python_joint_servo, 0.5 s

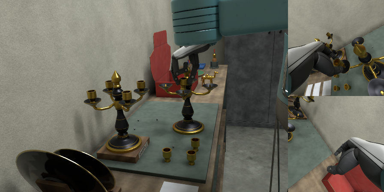R joints 126 75 -114 121 80 -57 31, 470 -302 263, 0 0 -100, 95 32 0, 28, tips 15 17 124, 15 76 125, 6 44 74. L joints 94 20 -90 124 50 -111 116, 433 65 214, 7 2 -100, -94 -33 -7, 10, tips 15 -29 124, 16 -64 125, 6 -45 63. Torso joints 316. Camera 288 810 408, 34 -89 -30, -94 -33 -8
right.servo_j([2.200, 1.309, -1.994, 2.112, 1.405, -0.995, 0.540])
right.gripper.move(0.028)
right.move_thumb(0.015, 0.017, 0.124)
right.move_index(0.015, 0.076, 0.125)
right.move_middle(0.006, 0.044, 0.074)
left.servo_j([1.640, 0.356, -1.579, 2.171, 0.880, -1.938, 2.028])
left.gripper.move(0.010)
left.move_thumb(0.015, -0.029, 0.124)
left.move_index(0.016, -0.064, 0.125)
left.move_middle(0.006, -0.045, 0.063)
torso.move(0.316)

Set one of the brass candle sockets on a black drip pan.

right.servo_j([2.198, 1.309, -1.995, 2.113, 1.403, -0.993, 0.540])
right.move_index(0.015, 0.077, 0.125)
right.move_middle(0.006, 0.044, 0.073)
left.servo_j([1.646, 0.357, -1.595, 2.170, 0.882, -1.924, 2.036])
left.gripper.move(0.000)
left.move_thumb(0.017, -0.046, 0.119)
left.move_index(0.018, -0.048, 0.120)
torso.move(0.317)
